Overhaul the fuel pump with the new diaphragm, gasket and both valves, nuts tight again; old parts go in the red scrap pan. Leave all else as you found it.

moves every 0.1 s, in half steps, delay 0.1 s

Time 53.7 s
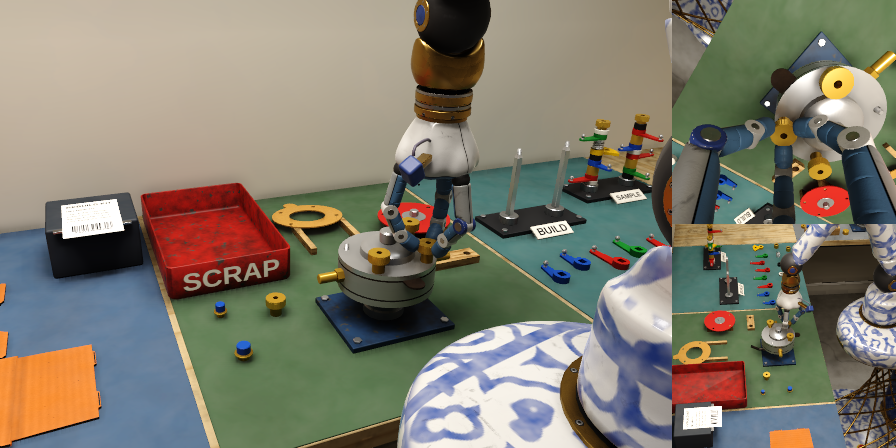C525 R529578408500600501427499568019t500482645i514509645m485508646e549452359

R501498497498382501500
R501498497500382500500
R501498497500382500500
R501498497499380498500
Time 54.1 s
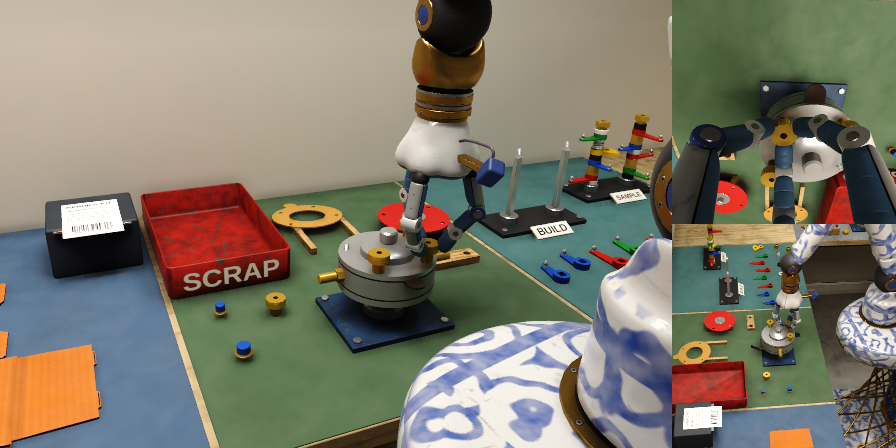C525 R529578408499600501401499486019t500482645i515509645m485508645e552452361

R501498497500382500500
R501498497500382500500
R502498499500382500500
R502498499500380500500
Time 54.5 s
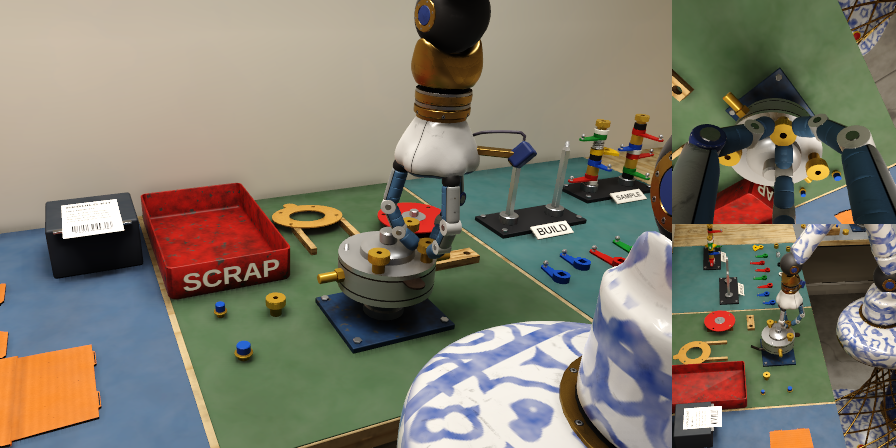C525 R529578408500600500449500414019t500482645i515508645m486508645e556453362

R502498499500382500500
R502498499500382500500
R502498499500382500500e545510518
R502498499500408500500e552512521
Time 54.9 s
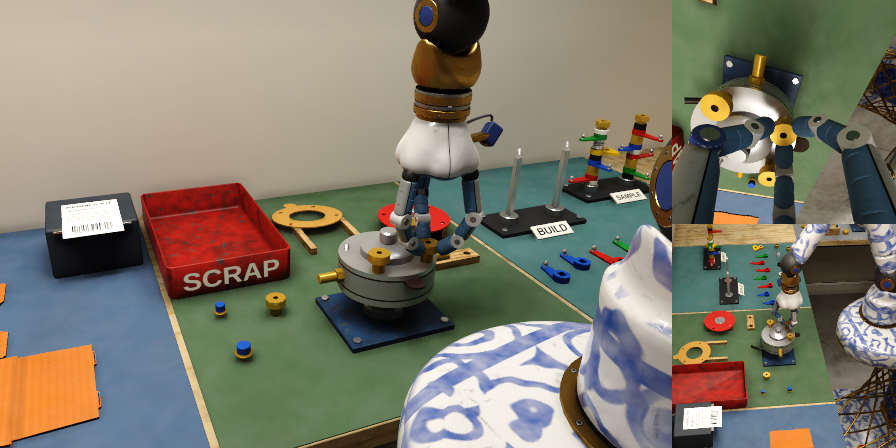C525 R529578407500600500535500406019t500482645i515508645m486508645e563454365

R501498502500456500500m515493492
hold
R500498500
Rt500508497i490493495m510495496
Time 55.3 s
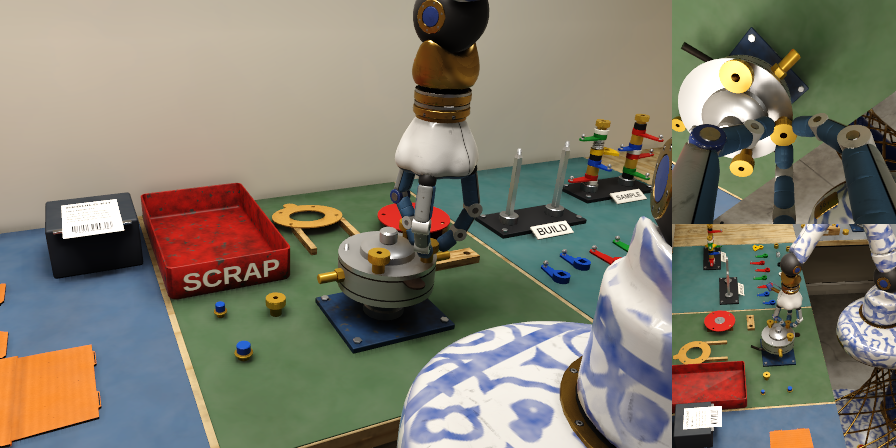C525 R529578407500600500562500421019t500482645i515508645m486508645e566455367

R500498500498504501500t500504499i495496498m505498498
R500496500498508501500t500501500i499500500m501500500
R500498500500520500500t500499500i500500499m500500499e510502501
R500498500502534499500t500499499i501501499m499500499
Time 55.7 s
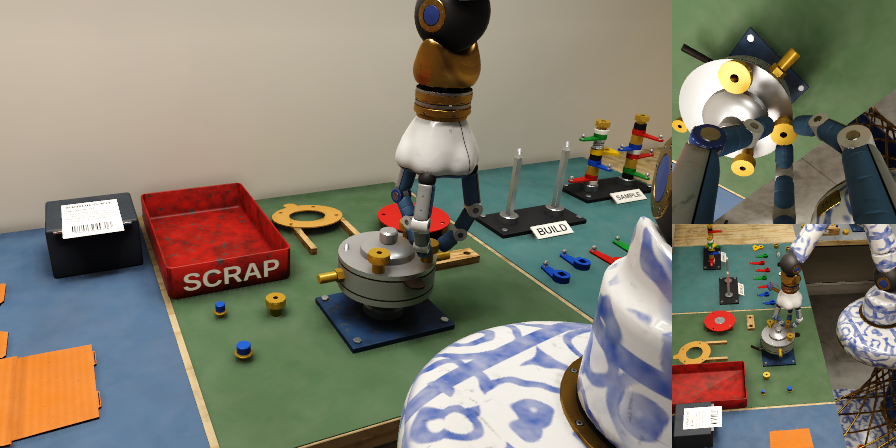C525 R529578408500600500558500418021t500481646i517509646m485509646e567455367

R502498499500560500500t500499499m499500499
R500498500500590500500
R500498500500610500500
R500498500500616500500
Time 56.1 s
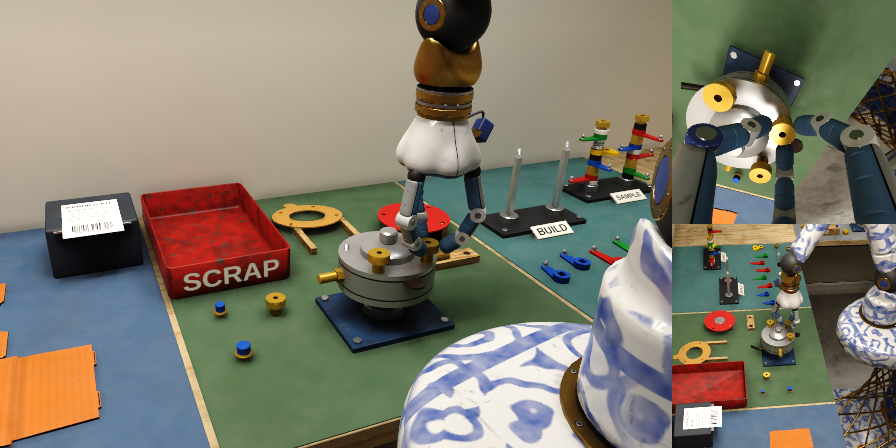C525 R529577407500600500519500402024t500479645i517509645m484510645e565454366

R500498500500618500500
R500500500500618500500
R500500500500618500500
R500500500500618500500
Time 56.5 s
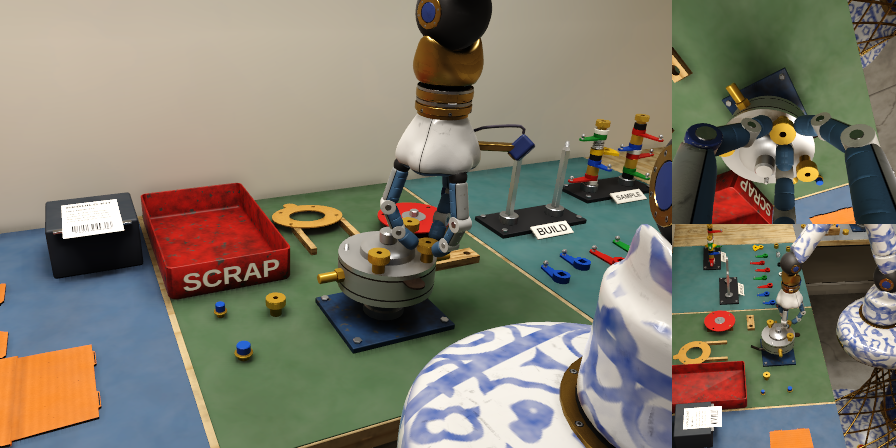C525 R529577407499600500428500431024t500479645i517509645m483510645e558453362

R500498500500616500500
R500498500499618498500
R500500500499618498500m501498499
R500500500500618500500
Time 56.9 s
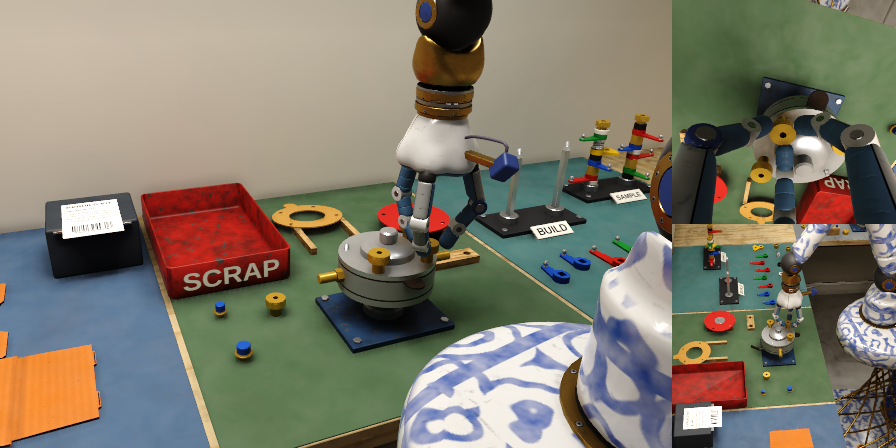C525 R529577408500600500401500512024t500479645i517509645m483511645e554452361

R502500499500616500500
R502500499500616500500m501498500
R500500500500618500500
R500500500500616500500
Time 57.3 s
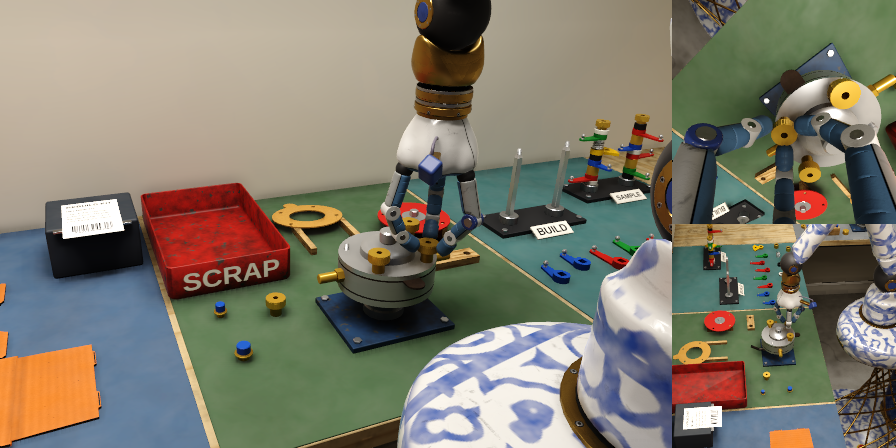C525 R529577408500600500446500584024t500479645i517510645m483510645e550452359

R500500500500616500500
R500500500500618500500
R500498500500618500500
R499498498500616500500m502499499
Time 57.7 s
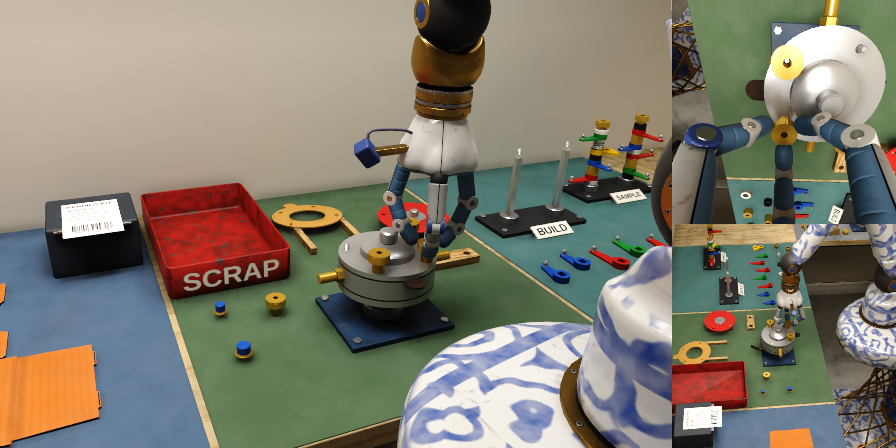C525 R529577408500600500530500595024t500479645i518510645m483509646e547452358

R499500498500618500500m502499499
R500500500500616500500
R500500500500616500500
R500500500500618500500
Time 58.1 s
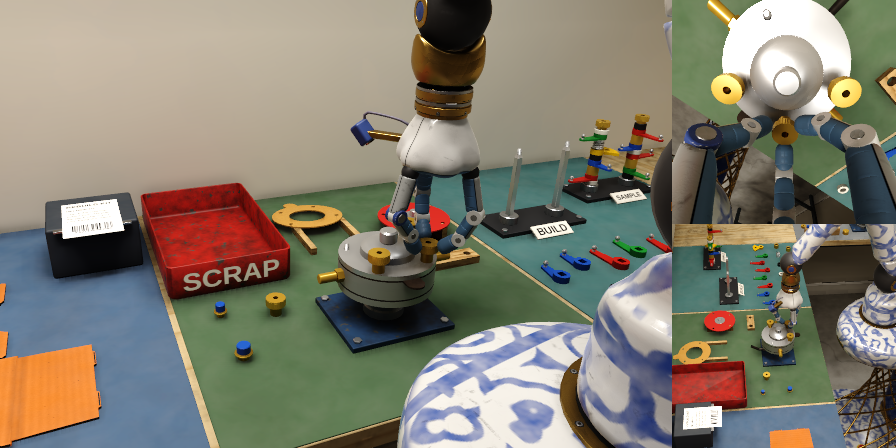C525 R529577408500600500593500538024t500479645i518510645m484510645e543452356

R500500500499618498500
R500500500499618498500
R500500500502616499500
R500500500502616499500m501499499
